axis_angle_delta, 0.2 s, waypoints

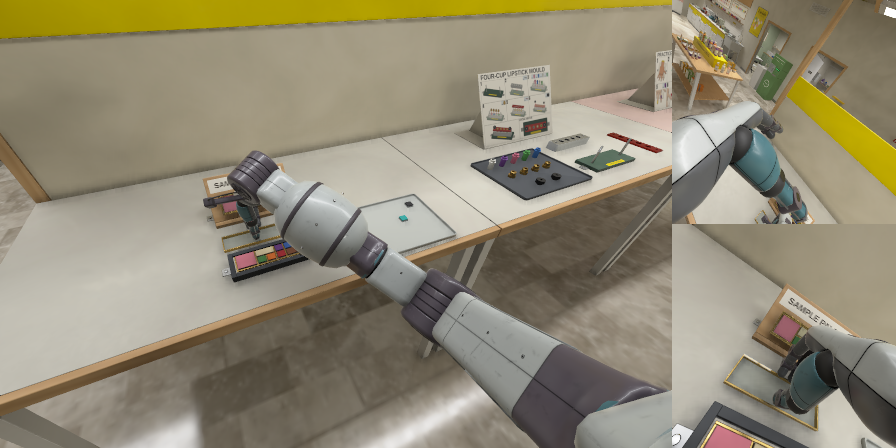R 868 -59 32, 1 0 -100, 100 0 1, 24, tips 21 34 154, 30 78 155, 6 79 154. L 619 100 581, 76 -48 -43, -53 -85 0, 119, tips 21 14 152, 30 -130 154, 6 -130 154. Head -23 40. Camera 208 -33 566, 71 -30 -64, -39 -92 0

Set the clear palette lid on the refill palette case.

right position: 0.3 0.0 -0.3; rotation: -0.42 -0.88 -0.24 0.2; gripper: 2.0; thumb: 0.1 0.5 -0.1; index: 0.0 0.0 0.0; middle: 0.0 0.0 0.0
left position: 0.1 0.0 0.0; thumb: 0.0 0.0 0.0; index: 0.0 0.0 0.0; middle: 0.0 0.0 0.0
